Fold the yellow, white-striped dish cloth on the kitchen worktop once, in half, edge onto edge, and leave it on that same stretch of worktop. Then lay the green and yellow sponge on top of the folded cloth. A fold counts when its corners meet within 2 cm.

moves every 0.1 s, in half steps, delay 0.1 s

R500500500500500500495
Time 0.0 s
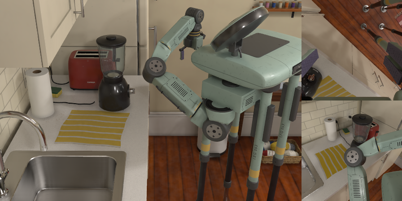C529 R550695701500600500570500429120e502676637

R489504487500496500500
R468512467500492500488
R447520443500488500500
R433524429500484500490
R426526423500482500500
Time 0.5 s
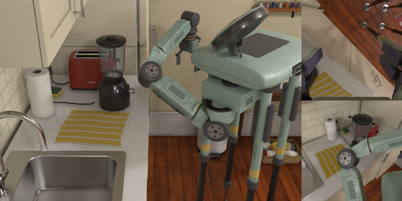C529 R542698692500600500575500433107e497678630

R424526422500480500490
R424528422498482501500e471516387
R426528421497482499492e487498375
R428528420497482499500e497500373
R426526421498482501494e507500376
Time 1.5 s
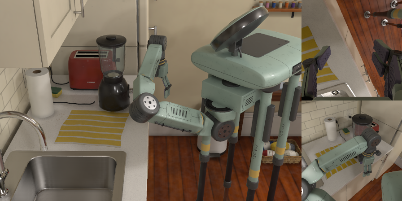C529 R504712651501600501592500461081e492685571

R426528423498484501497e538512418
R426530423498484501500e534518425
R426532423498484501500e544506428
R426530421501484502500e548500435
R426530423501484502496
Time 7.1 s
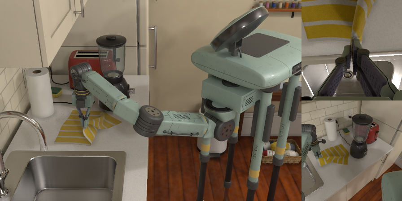C529 R424727610497600501599503490002e496691557

hold
R500502500
hold
hold
hold
hold
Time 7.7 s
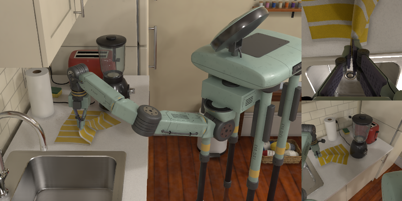C529 R421728610496600500599504490002e494692559

R481514501501500502500
R463530503
R449542506
R447544507
R446544505500500504500
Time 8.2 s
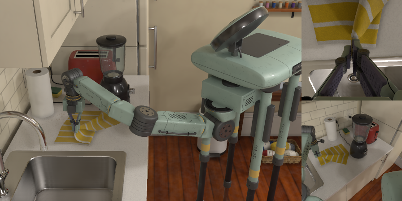C529 R413734611496600501599504490002e491695563

R446546505
R449542506
R455536506
R469530503
R484524502500500504528
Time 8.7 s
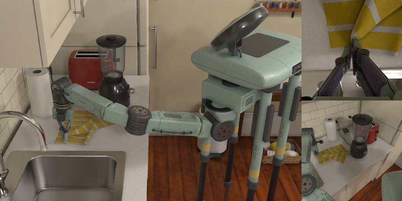C529 R401745612495600501599505490002e485701574

R494512500
R500494500501500502538
R512464508500502500500
R526440518499504498540
R549434535499506496540
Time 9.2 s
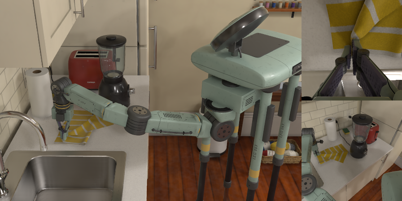C529 R401743613493600501599507489004e485701575

R571442548500506496540
R582460555500506496540
R587470557500506496540
R592480564499508496535
R594486563500508496530
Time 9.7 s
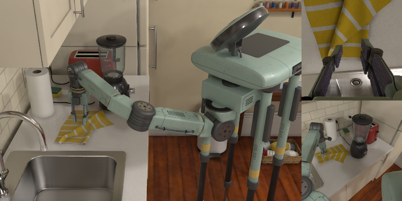C529 R420731626496600501599504484041e489694570

R593494561500506496500
R593500561500504494516
R595506565500506494500e499502503
R590510563500506496500e496504506
R577520552500504496500e496506506
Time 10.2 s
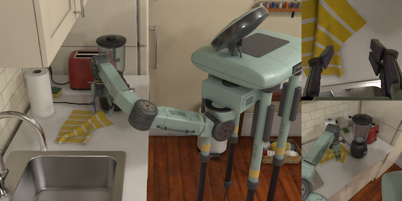C529 R444730643498600500598502478070e491691567

R560524540e494508507
R532518524501502497500
hold
hold
hold
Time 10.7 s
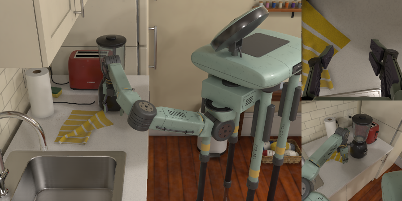C529 R454734650500600500597500476070e490692569

R494510500500500500490
R488522502500500500479
R484528502
R482528503500500500473
R482528504
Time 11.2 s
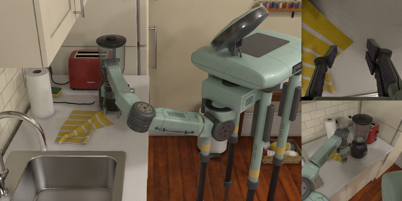C529 R452738650500600500597500476053e489694569

R484532504500498500479
R484536504
R485538501500500500495
R490534502
R494526500500500500492
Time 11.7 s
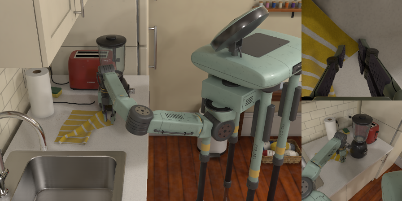C529 R448747651500600500597500477026e487699570

R494514502
R493504503500500500489
R492504501
R492506501500500500493
R490506502
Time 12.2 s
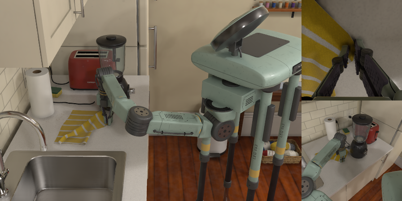C529 R446749651501600500597499477011e486700571

R490506502
R494506502
hold
R498506501
R498506501500500500495
hold
